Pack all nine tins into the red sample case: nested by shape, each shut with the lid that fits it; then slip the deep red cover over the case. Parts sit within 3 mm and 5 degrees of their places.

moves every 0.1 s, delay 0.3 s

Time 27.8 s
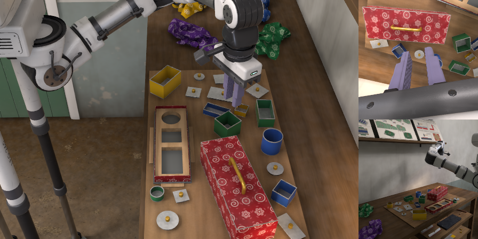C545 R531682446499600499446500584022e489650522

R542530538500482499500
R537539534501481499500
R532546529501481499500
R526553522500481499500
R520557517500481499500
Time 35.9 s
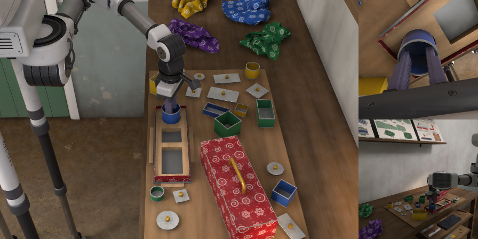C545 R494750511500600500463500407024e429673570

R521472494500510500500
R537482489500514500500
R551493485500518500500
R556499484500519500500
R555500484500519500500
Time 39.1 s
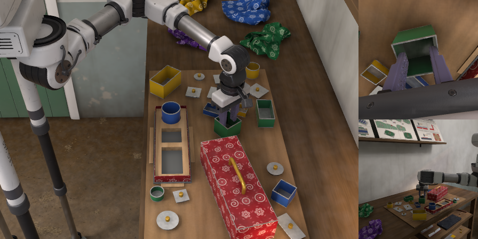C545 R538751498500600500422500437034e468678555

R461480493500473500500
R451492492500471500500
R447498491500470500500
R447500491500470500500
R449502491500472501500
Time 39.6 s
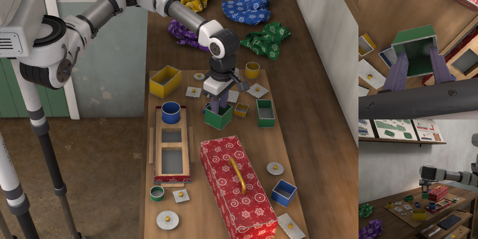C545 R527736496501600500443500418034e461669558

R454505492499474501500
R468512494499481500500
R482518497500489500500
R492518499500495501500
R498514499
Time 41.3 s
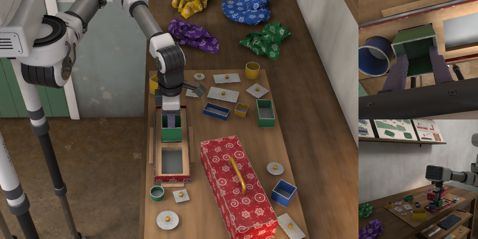C545 R495746491501600500504500400034e446667565

R500506500
R500505500
R500505500
hold
hold
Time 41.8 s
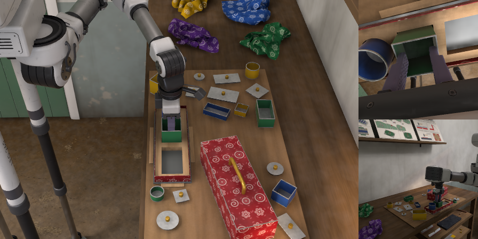C545 R495749491501600500504500400034e447668565

R500500500500500500490
R500500500500500500490
R500500500500500500490
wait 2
R499500500500500500504
hold
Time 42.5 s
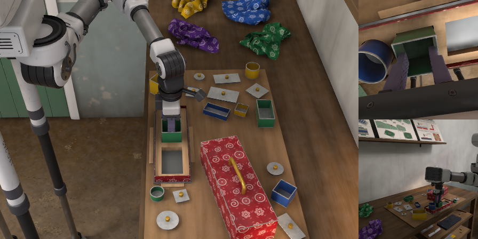C545 R495750491501600500504500400025e447669565

R500500500
hold
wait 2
R500486500
R500472501500501500500e491489502
R499468509500505500500
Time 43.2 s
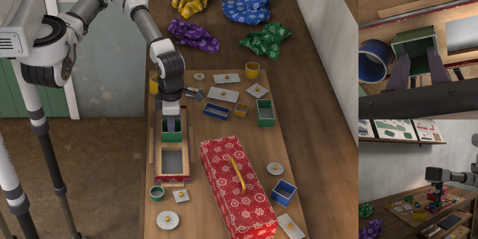C545 R495750491501600500504500400028e447669565

R498471521500510500500
R497482538500514500500
R495494552500517500540
R493500559500518500500
R493501561500518501500
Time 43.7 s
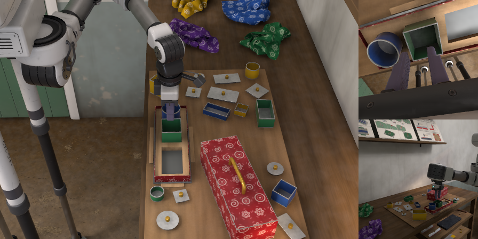C545 R494739494501600500498500400028e439664566

R494500561500519501500
R494500560500519500500
R494500556501517500500
R495501549501515500500
R496503537500511500500
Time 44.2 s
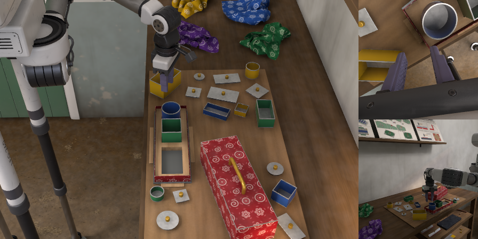C545 R491736527500600499463499407044e412667570

R497505525500507500500
R499508512
R500510503
R501507500
hold
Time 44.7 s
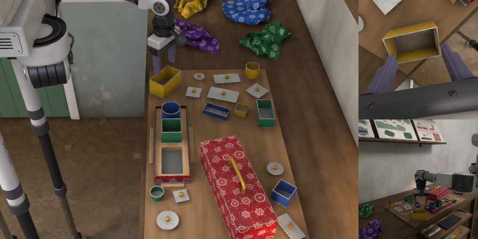C545 R488737550500600499442499418068e400670569

hold
R500500500
R500502500
R501509503
R502516505500499500500e501513502
R502520504e502515502
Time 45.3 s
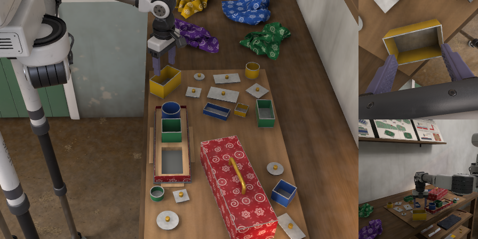C545 R488740551500600500442500419068e400672569

R500520501e502510501
R500515500
R500510500500500500511
R500505500
hold
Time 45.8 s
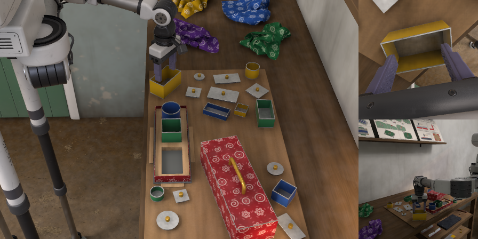C545 R489747553500600499442500418068e401677570

hold
R500500500
hold
hold
hold
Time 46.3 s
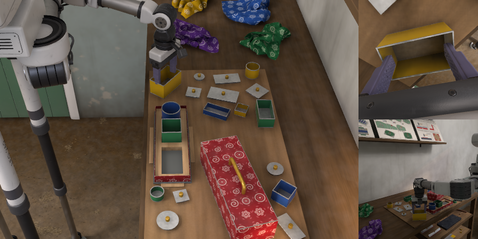C545 R489751553500600499442500418076e401678570

R500486499501499500500
R500470497501497500500
R501457488500494500500
R502451478499491500500
R503455466500490500500
R503464455500491500500
R504474447500491500500
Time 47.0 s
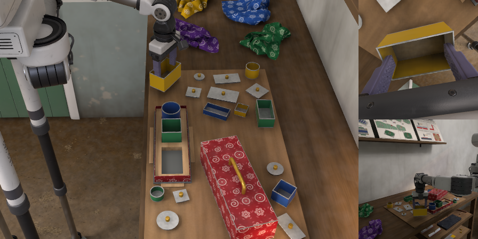C545 R489742551500600500445500416076e401672570

R505483443499490500500
R505490441499490500500
R504494440500490500500
R504497440500490500500e547492495
R505500440499491500500e555506495
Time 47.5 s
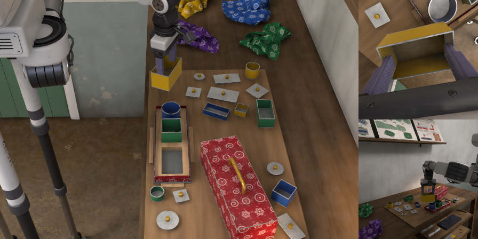C545 R491722529501600500461501408076e411659568

R506501440499491500500e558500489
R505503440499490500500e560500483
R504511442500490500500e562507480
R504521447500490500500e559507475
R503531460499491499500
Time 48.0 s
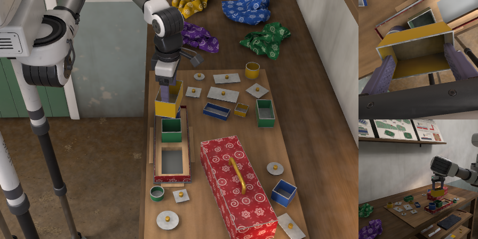C545 R494720492501600500480500402076e438654564

R502538474499492499500
R501537486499493500500
R501531494500495500500
R500522498500497499500
R500514500
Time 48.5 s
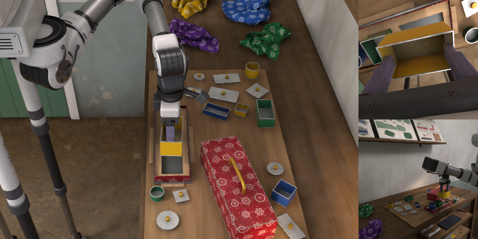C545 R495733467501600500498500400076e466658552

R500507500
hold
R500500500
hold
hold
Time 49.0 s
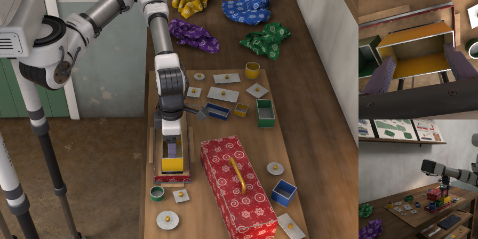C545 R495744466502600500503500400076e471662550

R499501500
R499502499
R500504499
R500505500
R500505501
R500505500
R500506500
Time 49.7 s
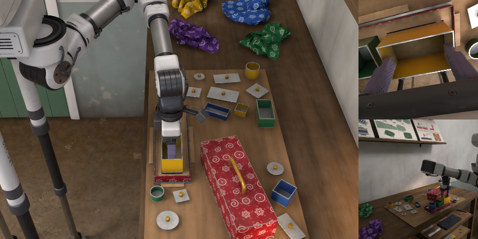C545 R495745465502600500503500400076e471663550

R500506500
R500505500
R500505500
hold
hold
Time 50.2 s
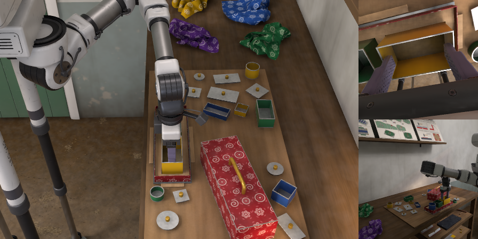C545 R495749466502600500503500400076e472664550

R500500500
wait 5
R500500500500500500490
R500500500500500500490
R500500500500500500490
hold
R500500500500500500504
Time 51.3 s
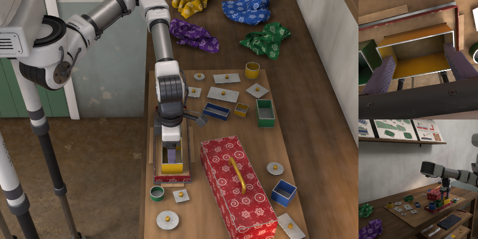C545 R495750466502600500503499400076e472665549

hold
hold
hold
hold
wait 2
R500485501
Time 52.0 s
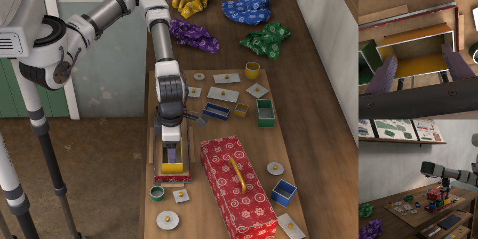C545 R495750466502600499503499400070e472665549

R503469504
R510460516
R519459529500500501460
R528468541500500501460
R533480549500500501460
R536491553500500501460
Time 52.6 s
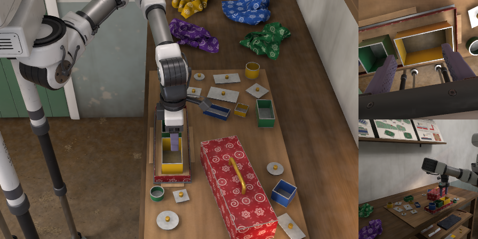C545 R498736470502600500503500400070e467659552

R536497554500500500462
R536500554
R536500554
R536500554e498512504
R536501554
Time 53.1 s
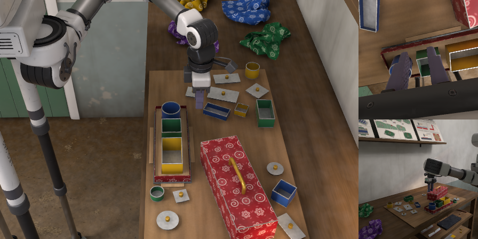C545 R517728498500600499503499400020e452659560

R537502554
R537502554
R536503554501500500500
R536505554
R537507554
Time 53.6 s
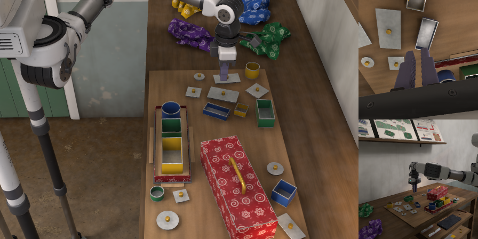C545 R536728527500600499503499400011e452664562

R536510553
R534514549
R531517544
R524521533
R516523522
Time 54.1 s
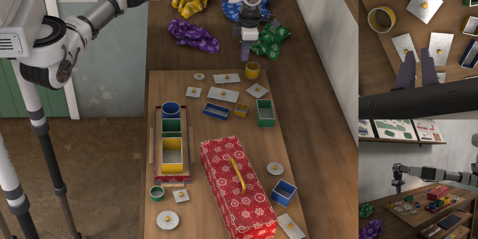C545 R554731554499600499503499400011e464671557

R509521512
R504516504
R502508500
R501503500
hold
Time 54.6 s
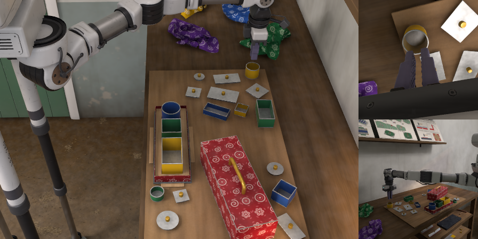C545 R564743570499600499503499400011e477680547

hold
R501508501
R501516503
R501520502
R501518500
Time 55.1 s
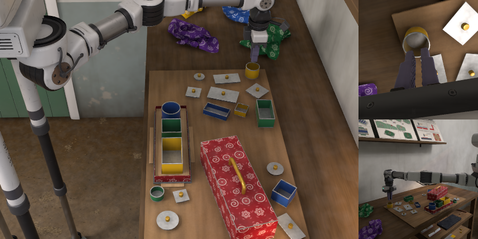C545 R565744570500600500503500400011e478681547

R500514500
R500509500500500500512
R500505500
R500502500
hold
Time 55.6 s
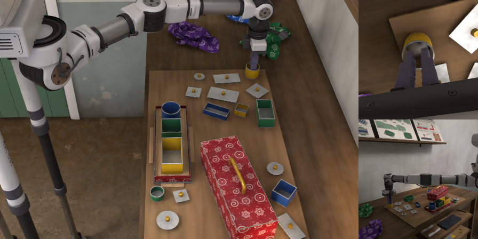C545 R565753571500600500503500400011e479686546

hold
hold
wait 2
R499486499
R495472496
R484464487
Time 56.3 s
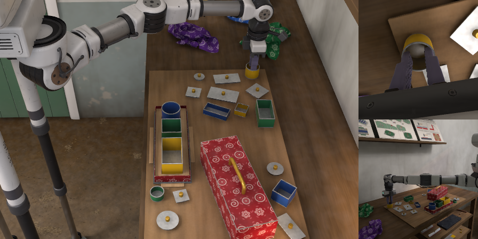C545 R565755571500600499503499400021e479686546

R473463477
R463470469
R457479464
R455487462
R454492461
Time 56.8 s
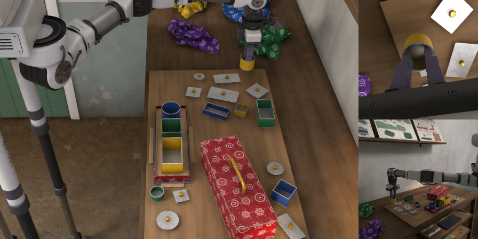C545 R557739564500600500503500400021e469677554

R454497460
R454498460
R454499460
R454500460499500501500
R454502460e476497505
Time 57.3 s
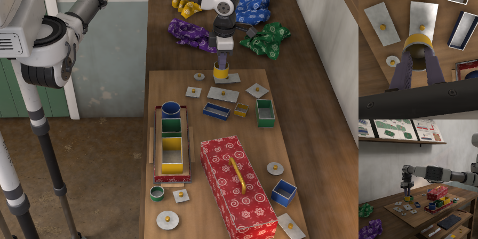C545 R535733545501600500503500400021e446668565

R455502461
R458502464
R462503468
R470504474
R477505480
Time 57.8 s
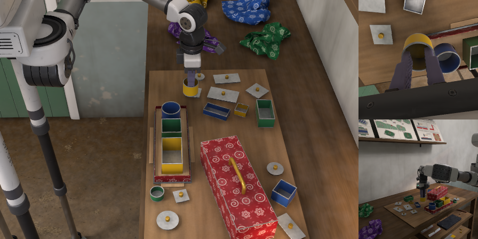C545 R507734522500600500503500400021e432664568

R486507487
R494509494
R499506498
hold
hold
